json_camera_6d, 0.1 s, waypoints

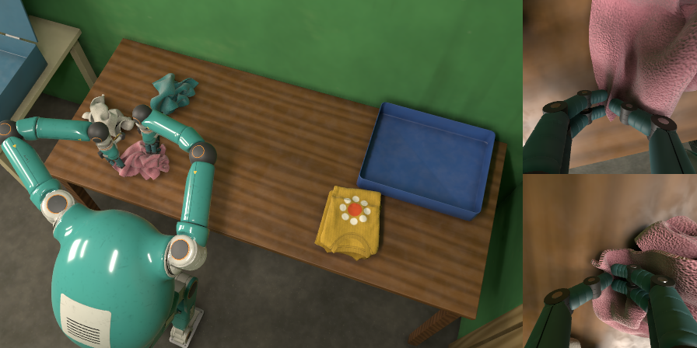R -416 -106 2047, 3 45 89, -17 88 -44, 0, tips 0 -5 139, 12 9 143, -12 9 142. L -566 -41 2020, 3 45 89, 74 59 -33, 1, tips 0 7 140, 12 -11 143, -12 -11 143. Base. Camera 1775, -3 -46 -89
{"right": {"position": [-0.416, -0.106, 2.047], "rotation": [0.985, 0.136, -0.107, -0.170, 0.881, -0.442], "gripper": 0.000, "thumb": [0.000, -0.005, 0.139], "index": [0.012, 0.009, 0.143], "middle": [-0.012, 0.009, 0.142]}, "left": {"position": [-0.566, -0.041, 2.020], "rotation": [0.674, -0.668, 0.317, 0.739, 0.591, -0.325], "gripper": 0.001, "thumb": [0.000, 0.007, 0.140], "index": [0.012, -0.011, 0.143], "middle": [-0.012, -0.011, 0.143]}, "base": [0.000, 0.000, 0.000]}

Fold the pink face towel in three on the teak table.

{"right": {"position": [-0.416, -0.103, 2.046], "rotation": [0.984, 0.142, -0.111, -0.177, 0.881, -0.439], "gripper": 0.000, "thumb": [0.000, 0.002, 0.135], "index": [0.012, -0.001, 0.139], "middle": [-0.012, 0.000, 0.140]}, "left": {"position": [-0.563, -0.039, 2.019], "rotation": [0.673, -0.668, 0.317, 0.739, 0.590, -0.326], "gripper": 0.000, "thumb": [0.000, -0.004, 0.135], "index": [0.012, -0.001, 0.140], "middle": [-0.012, 0.000, 0.140]}, "base": [0.000, 0.000, 0.000]}
